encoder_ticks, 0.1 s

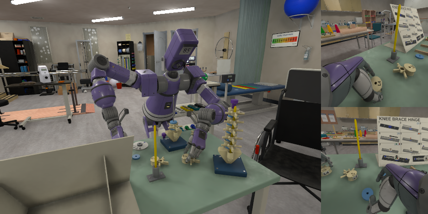R joints 26 122 -41 122 112 15 36, 437 -384 39, 21 49 -85, 92 -39 0, 27, tips 17 18 106, 16 77 107, 6 44 74, -10 40 66. L joints 94 11 -65 83 53 -57 48, 572 -154 29, -20 -44 -87, -91 41 0, 35, tips 15 -13 124, 15 -81 126, 6 -44 74, -10 -41 66. Torso joints 287. Base. Camera 1179 -527 473, -89 36 -28, 38 92 -2
2343,3432,1584,3432,3326,2219,2463,27,17,18,106,16,77,107,6,44,74,-10,40,66,3121,2170,1314,2990,2654,1398,2590,35,15,-13,124,15,-81,126,6,-44,74,-10,-41,66,287,0,0,2048

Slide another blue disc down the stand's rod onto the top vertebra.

2343,3432,1583,3432,3325,2219,2463,27,17,18,106,16,76,107,6,44,74,-10,40,65,3122,2172,1305,2987,2654,1407,2593,35,15,-13,124,15,-81,126,6,-44,74,-10,-41,66,287,0,0,2048
